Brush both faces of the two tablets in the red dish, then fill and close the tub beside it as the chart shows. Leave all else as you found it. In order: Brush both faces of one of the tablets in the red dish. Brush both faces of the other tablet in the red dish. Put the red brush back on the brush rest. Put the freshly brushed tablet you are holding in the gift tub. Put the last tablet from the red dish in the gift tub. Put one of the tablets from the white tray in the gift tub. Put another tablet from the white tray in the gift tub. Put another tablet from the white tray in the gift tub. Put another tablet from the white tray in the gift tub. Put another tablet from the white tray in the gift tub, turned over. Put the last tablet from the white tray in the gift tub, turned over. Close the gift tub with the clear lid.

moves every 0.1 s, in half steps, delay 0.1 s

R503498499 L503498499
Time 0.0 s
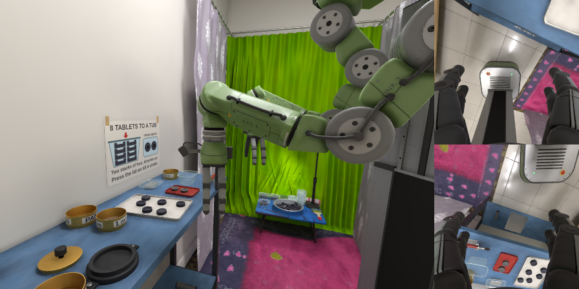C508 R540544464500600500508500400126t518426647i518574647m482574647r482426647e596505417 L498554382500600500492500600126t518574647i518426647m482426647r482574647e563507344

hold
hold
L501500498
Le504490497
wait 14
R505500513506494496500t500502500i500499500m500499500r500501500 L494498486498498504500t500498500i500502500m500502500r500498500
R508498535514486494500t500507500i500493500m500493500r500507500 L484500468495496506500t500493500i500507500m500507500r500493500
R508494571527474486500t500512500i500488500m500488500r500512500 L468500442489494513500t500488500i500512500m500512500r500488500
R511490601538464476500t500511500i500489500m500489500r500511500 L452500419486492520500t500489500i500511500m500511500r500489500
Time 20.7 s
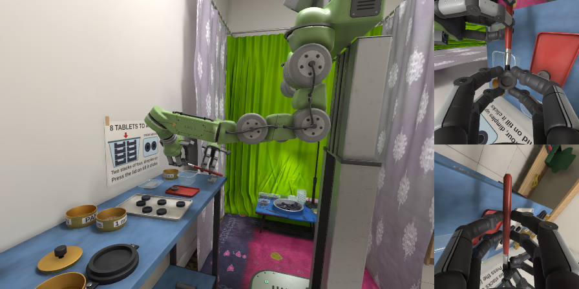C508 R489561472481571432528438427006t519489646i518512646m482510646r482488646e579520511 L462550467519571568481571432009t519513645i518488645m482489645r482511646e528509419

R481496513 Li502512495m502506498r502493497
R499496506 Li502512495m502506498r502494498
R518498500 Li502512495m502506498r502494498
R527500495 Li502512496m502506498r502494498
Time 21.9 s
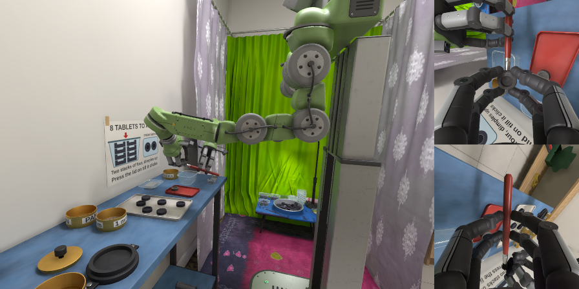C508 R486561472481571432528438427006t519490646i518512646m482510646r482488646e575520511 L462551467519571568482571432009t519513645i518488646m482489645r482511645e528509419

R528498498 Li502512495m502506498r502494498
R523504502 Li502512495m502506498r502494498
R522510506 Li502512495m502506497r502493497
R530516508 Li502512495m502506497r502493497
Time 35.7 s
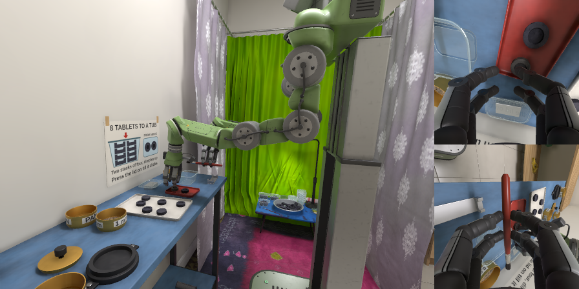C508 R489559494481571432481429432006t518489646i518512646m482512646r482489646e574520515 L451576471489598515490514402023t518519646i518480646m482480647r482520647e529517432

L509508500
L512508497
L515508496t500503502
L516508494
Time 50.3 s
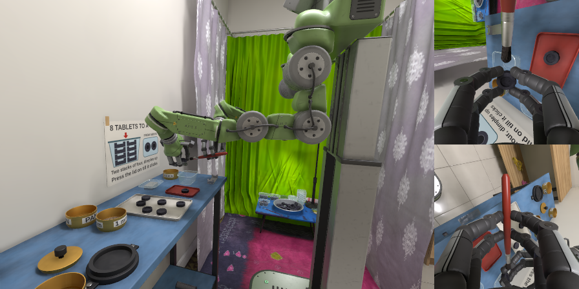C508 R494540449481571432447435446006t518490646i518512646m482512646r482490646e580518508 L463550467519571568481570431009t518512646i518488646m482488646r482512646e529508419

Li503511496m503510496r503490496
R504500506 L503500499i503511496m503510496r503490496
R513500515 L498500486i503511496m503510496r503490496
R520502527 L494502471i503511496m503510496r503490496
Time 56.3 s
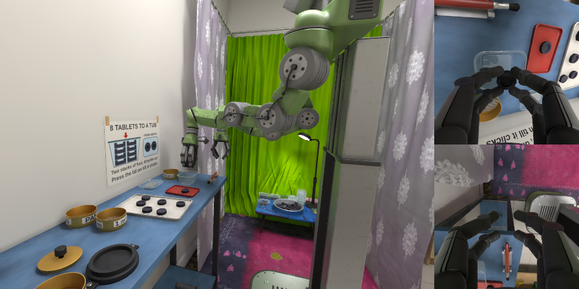C508 R505561548499600500598501481021t518481646i518519647m482519647r482481646e573520518 L465562497493594468478467408009t518513646i518488646m482488646r482511646e522499462

Li503511496m503510496r503490496
Li503511496m503510496r503490496
L501504503i503511495m503510496r503490495
L500512500i503511495m503510496r503489495
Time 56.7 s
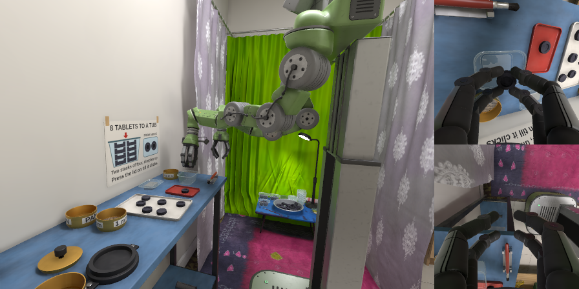C508 R505561548499600500598501481021t518481646i518519647m482519647r482481646e573520519 L465562496492594468478467408009t518513646i518488646m482488646r482511646e522499463

L498522495i503511495m503510496r503490496
L497538488i503511496m503510496r503490496
L498550481501502498500i503511496m503510496r503490496
L499550484i503511496m503510496r503490496
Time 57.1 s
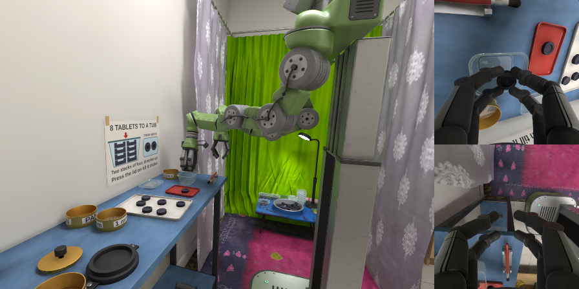C508 R505561548499600500598501481021t518481646i518519647m482519647r482481646e573520519 L464568494492594468478467408009t518513646i518488646m482488646r482511646e522502461

L498540490i503511496m503510496r503490496
L498526495i503511495m503510496r503490496
L501516498t500494498i502508497m502508497r502492497
L500508500t500498499i501503499m501503499r501497499
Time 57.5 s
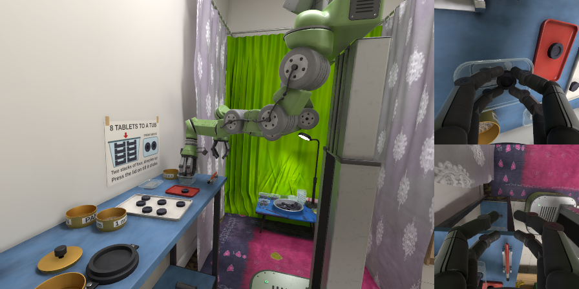C508 R505561548499600500598501481021t518481646i518519647m482519647r482481646e573520519 L464575491493594468477467408009t518513646i518488646m482488646r482511646e522506459

R504502502 Lt500501500i500499500m500499500r500501500
Lt500501500i500499500m500499500r500501500
L501502503t500502500i500498500m500498500r500502500
Lt500502500i500498500m500498500r500502500
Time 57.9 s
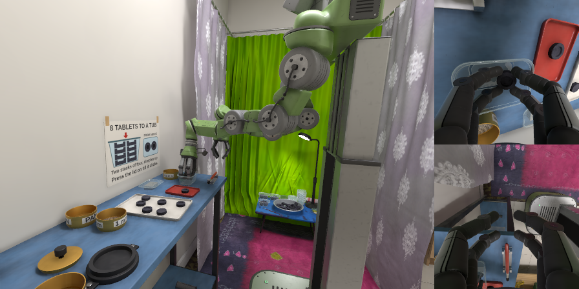C508 R505561548499600500598501481021t518481646i518519647m482519647r482481646e573520519 L464576491493595468477467408013t518514646i518486646m482486646r482514646e523507459

Lt500503500i500497500m500497500r500503500
L501502503
hold
Li500498500m500498500r500502500
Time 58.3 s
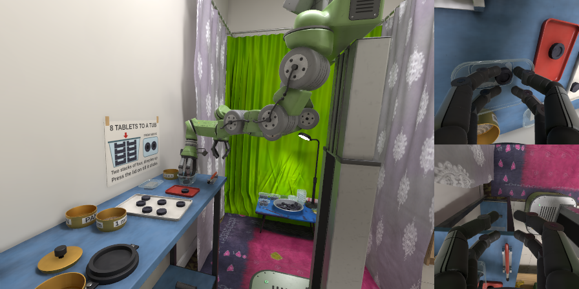C508 R505561548499600500598501481021t518481646i518519647m482519647r482481646e573520519 L464576491493595468477467408018t518517646i518483646m482484646r482516646e523507459

Lt500501500m500498500r500502500
hold
L498502504
Lm500499500r500501500
hold
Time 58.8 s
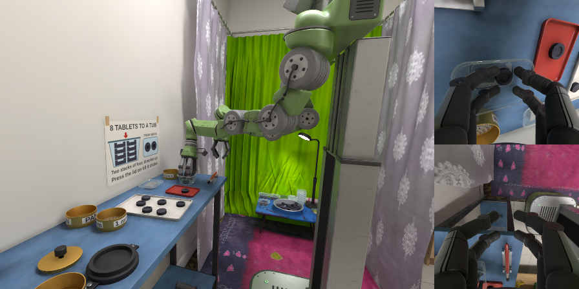C508 R505561548499600500598501481021t518481646i518519647m482519647r482481646e573520519 L464576491493595468477467408021t518518646i518481646m482482646r482518646e522507459

hold
L503488508
R500504500t500498500i500502500m500501500r500498500 L504472511
R495504487500508500500 L503454512
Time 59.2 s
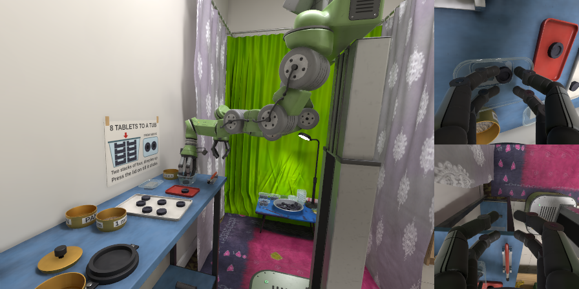C508 R505561548499600500598501481022t518481646i518519647m482519647r482481646e573520519 L464574492493595468477467408021t518518646i518481646m482481646r482519646e522506460

R486504469498518499500 L502446505
R476506444498532499500 L494456475
R465508421500542500500 L482474440
R463508411500548500500 L475490415e505528434
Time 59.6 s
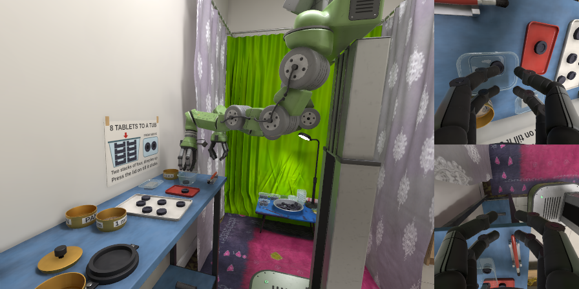C508 R501562539500600500593500463025t518479646i518521647m482520647r482479646e573519517 L463564489492595468477467408021t518518646i518481646m482481646r482519646e523502458

R461506410499548502500 L474498403e504536431
R461508410499548502500 L473500400
R461508410497550501500 L474498403
R461504410497550501500 L474498403
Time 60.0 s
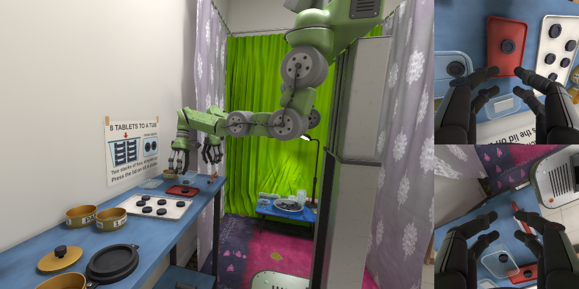C508 R492563518500600501574500433025t518479646i518521647m482520647r482479646e569516513 L457563467493595469477468408021t518519646i518481646m482481646r482519646e524508446

R461502410499550502500 L472498402
R461502410499550502500 L473496400
R461502410497550501500 L473496400
R461500410497550501500 L474498401
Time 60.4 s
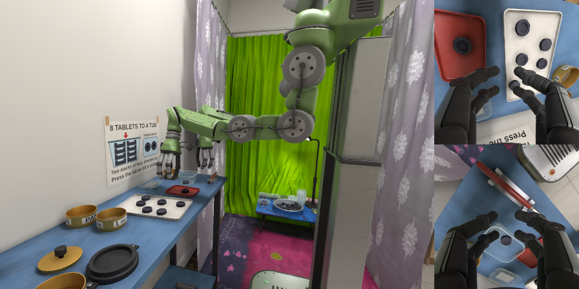C508 R483563498500600501544500410025t518479646i518521647m482520647r482479646e562512508 L451562445493595469477468408021t518519646i518481646m482481646r482519646e525511435

R462500413498550499500e441480456 L474496401e495508469
R462500413497550501500 L474496403
R461500410499550502500 L473496400
R464506414499548502500 L474496401
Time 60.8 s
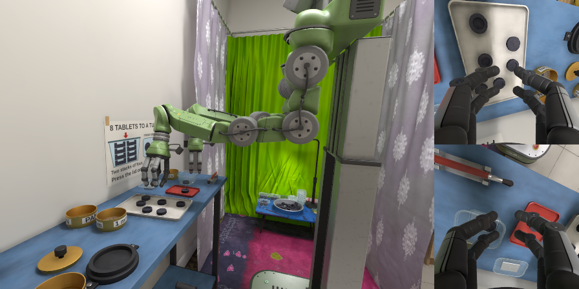C508 R474563478500600500507500400025t518479646i518521647m482520647r482479646e551508501 L444562423493595469477468408021t518519646i518481646m482481646r482519646e524513427

R468512420499544502500 L476496406
R476518440499534502500 L481496429
R486518464497522501500 L489496455
R497512488497510501500 L496498480
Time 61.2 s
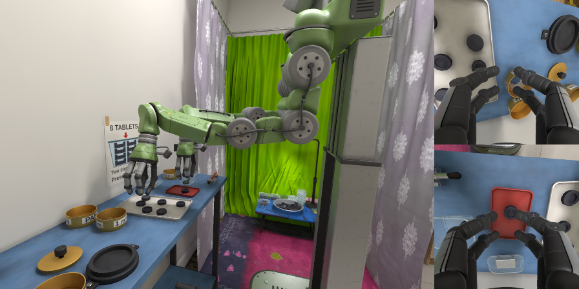C508 R467566462501600500479501402025t518479646i518521647m482520647r482479646e542503492 L439561404493595469477468408021t518519646i518481646m482481646r482519646e521513420

R502502501e484504483 Le493514488
hold
hold
L504500502
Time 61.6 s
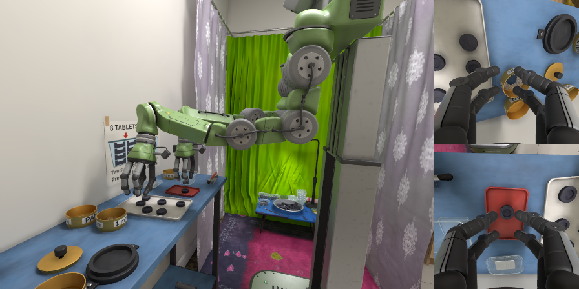C508 R467567461500600500476500403025t518479646i518521647m482520647r482479646e540504491 L439561403493595468477467408021t518519646i518481646m482481646r482519646e521514419

R504502502
R504508502
R505518503
R507530503
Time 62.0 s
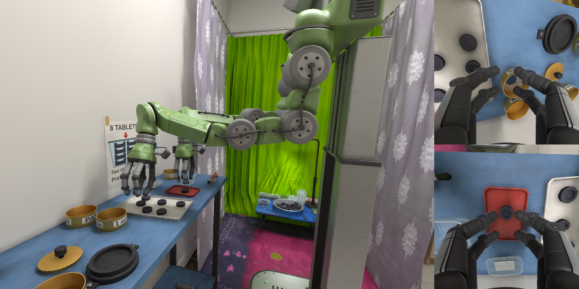C508 R466568461500600500476500403025t518479646i518521647m482520647r482479646e540504491 L439561403493595468477467408021t518519646i518481646m482481646r482519646e521514419

R508544502
R506546501
R504538502501500503500
R504526502t500504500i500495500m500495500r500505500
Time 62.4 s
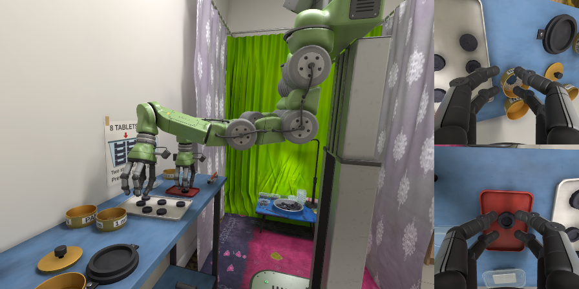C508 R467577461500600500476500403025t518479646i518521647m482520647r482479646e540508491 L439561403493595468477467408021t518519646i518481646m482481646r482519646e521514419

R505518503
R505510503t500504500i500495500m500495500
Rt500504500i500495500m500495500r500505500
Rt500504500i500495500m500496500r500505500
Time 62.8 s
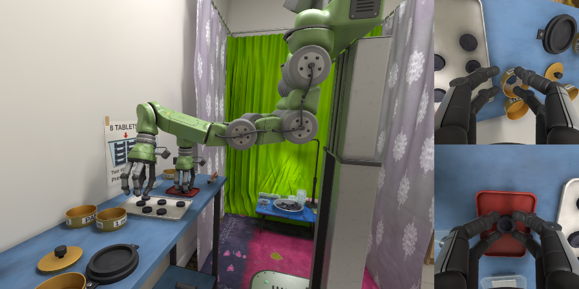C508 R467580460499600500476500403017t518483646i518516647m482516647r482484646e541510491 L439561403493595468477467408021t518519646i518481646m482481646r482519646e521514419

Rt500504500
Rt500501499i500496498m500496498r500503498
Rt500503498i500494497m500493497r500506497
hold
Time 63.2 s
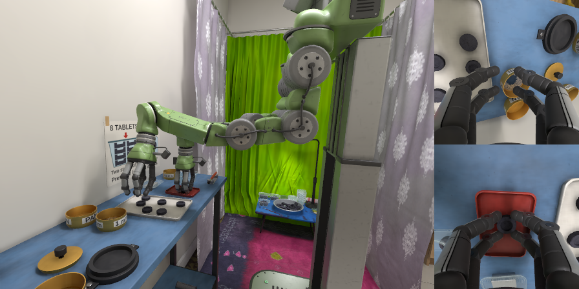C508 R467580460499600500476500403012t518485646i518514646m482513647r482486646e541510491 L439561403493595468477467408021t518519646i518481646m482481646r482519646e521514419

Rm500495498r500505498
hold
hold
Rm500497499
R505500503
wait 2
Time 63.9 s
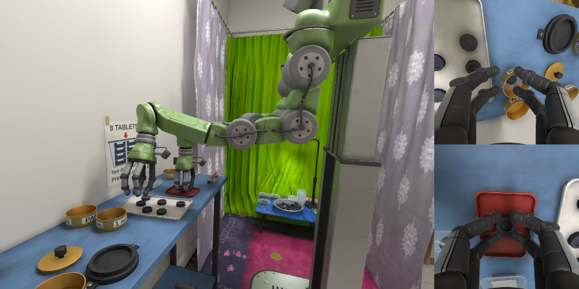C508 R467580461499600500476500403011t519486646i518513646m482512646r482487646e541510491 L439561403493595468477467408021t518519646i518481646m482481646r482519646e521514419

hold
R504488502
R505472503
R505454509501500498500
R503442517504500497500
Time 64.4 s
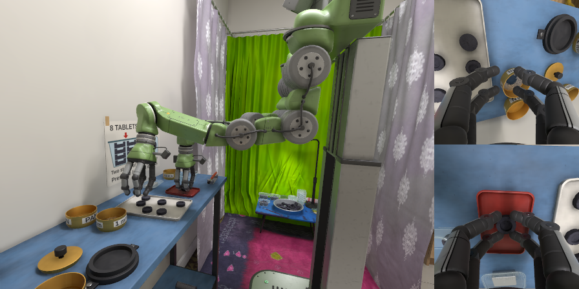C508 R467577460499600500476500403011t519486646i518513646m482512646r482487646e541509491 L439561403493595468477467408021t518519646i518481646m482481646r482519646e521514419

R501442536511500496500
R500452560518500495500e478472491
R498470577522502495500e471488495 Le492500489
R496488587526502492500e469492496 Le492496489
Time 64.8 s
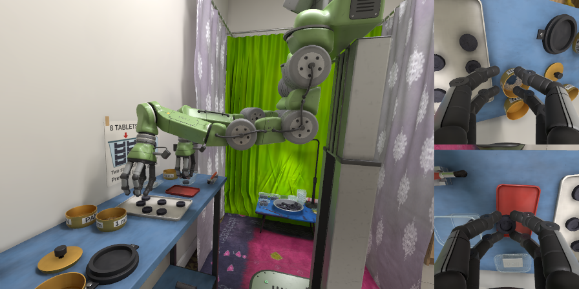C508 R467565468502600508476508403011t519486646i518513646m482512646r482487646e540503492 L439561403493595468477467408021t518519646i518481646m482481646r482519646e521514419

R496498591526500492500
R496498587526500492500
R500498569520500494500
R501496545514500498500
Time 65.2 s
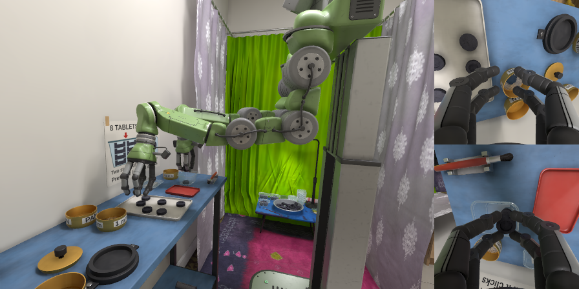C508 R465563487507596526476527407011t519486646i518513646m482512646r482487646e537503495 L439561403493595468477467408021t518519646i518481646m482481646r482519646e521513419

R504498524507500499500
hold
hold
hold
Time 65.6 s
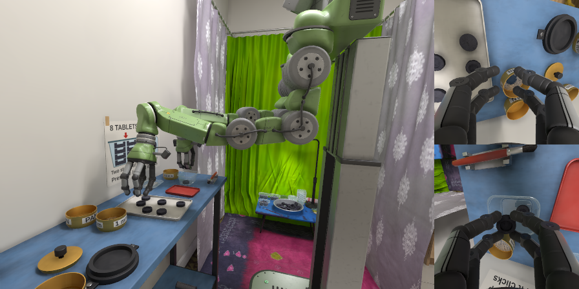C508 R465562493508594532477533409011t519486646i518513646m482512646r482487646e536503496 L439561403493595468477467408021t518519646i518481646m482481646r482519646e521513419

R505512504
R506524510502500501500
R510538516
R511550519
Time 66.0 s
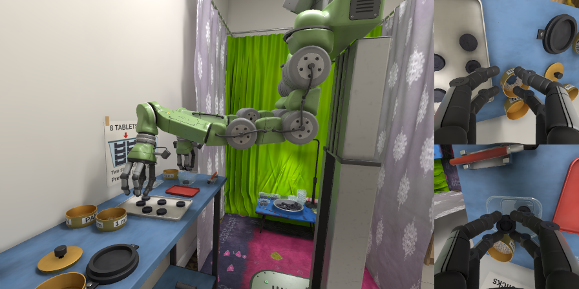C508 R465565494508594533477534409011t519486646i518513646m482512646r482487646e536504496 L439561403493595468477467408021t518519646i518481646m482481646r482519646e521513419

R509550518
R508540515
R506526512
R505514507i500497499m500498499r500503499
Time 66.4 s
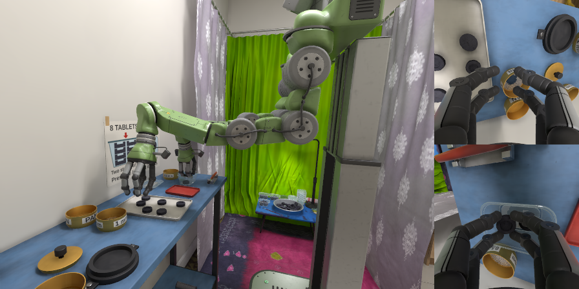C508 R466575498509594533477534409011t519486646i518513646m482512646r482487646e537509497 L439561403493595468477467408021t518519646i518481646m482481646r482519646e521513419

Rt500501500i500499500m500499500r500501500
R505504503t500499500i500501500m500501500r500499500
Rt500498500i500501500m500501500
Rt500498500i500502500m500502500r500498500
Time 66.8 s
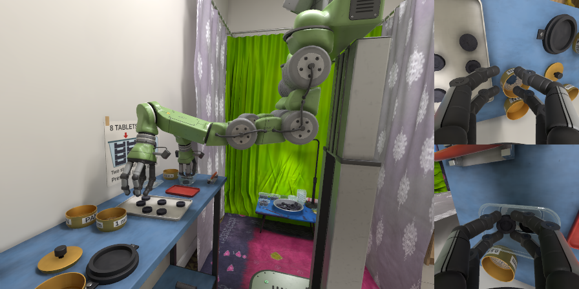C508 R466576498508594533477534409013t519485646i518514646m482513646r482486646e537510498 L439561403493595468477467408021t518519646i518481646m482481646r482519646e521513419

Rt500498500i500502500m500502500r500498500
Rt500498500m500502500r500498500
hold
Rt499500500i500502500m500503500r500498500
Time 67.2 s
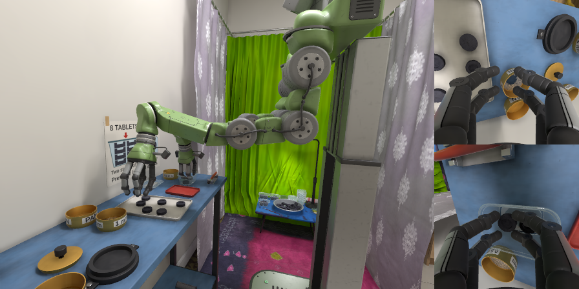C508 R466576498508594533477534409018t519482646i518516646m482515646r482484646e537510498 L439561403493595468477467408021t518519646i518481646m482481646r482519646e521513419

Rt500500501m500503500r500498500
Rt500499500i500502500m500503500
Rt500498500i500503500m500503500r500497500
Rt500498500
Rm500502500
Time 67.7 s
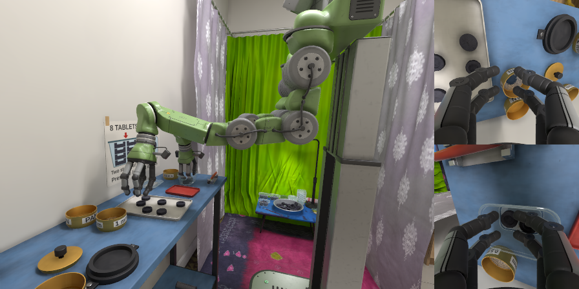C508 R466576498508594533477534409022t518481646i518519646m482519646r482481646e537510498 L439561403493595468477467408021t518519646i518481646m482481646r482519646e521513419

hold
hold
R503490499
R501476494
R500458487
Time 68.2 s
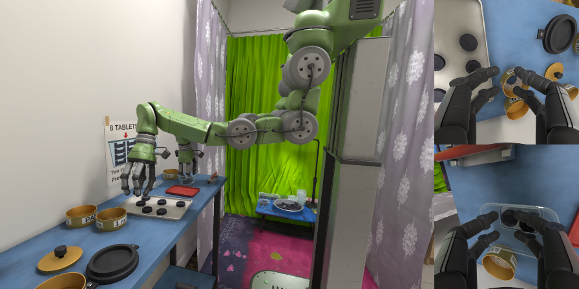C508 R466574498508594533477534409024t518480646i518520646m482520646r482480646e537510497 L439561403493595468477467408021t518519646i518481646m482481646r482519646e521513419

R501448485
R502454487
R502468492
R503484499
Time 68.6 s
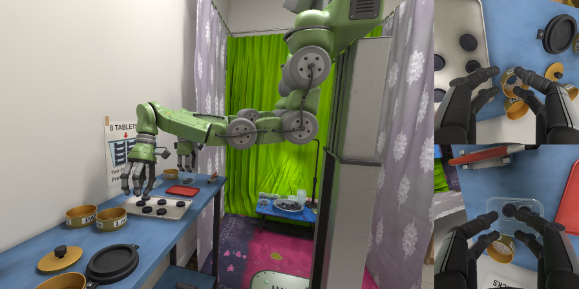C508 R465565494508594533477534409024t518480646i518520646m482520646r482480646e537505496 L439561403493595468477467408021t518519646i518481646m482481646r482519646e521513419

hold
hold
hold
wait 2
B502506500
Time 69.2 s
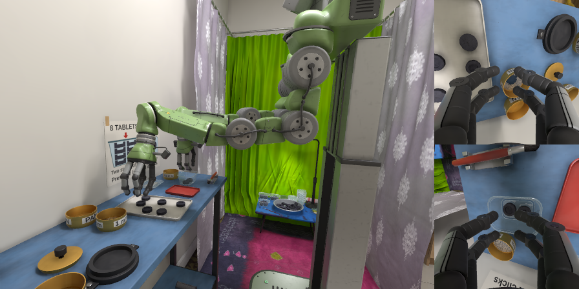C508 R465563494508594533477534409024t518480646i518520646m482520646r482480646e536503496 L439561403493595468477467408021t518519646i518481646m482481646r482519646e521513419

B505516500
B508528500
B510538500
R499502493 B513546500
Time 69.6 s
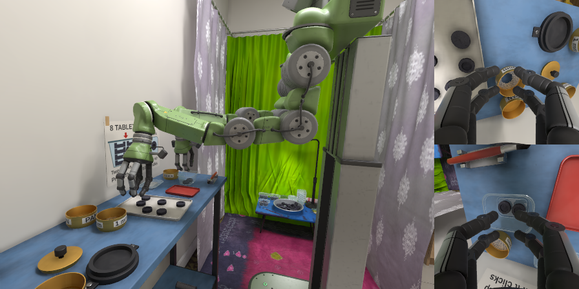C508 R462563490508594532477533409024t518480646i518520646m482520646r482480646e532503490 L436560398492594468477467408021t518519646i518481646m482481646r482519646e517513413

B514550499
B515552499
B514551500
B514548500
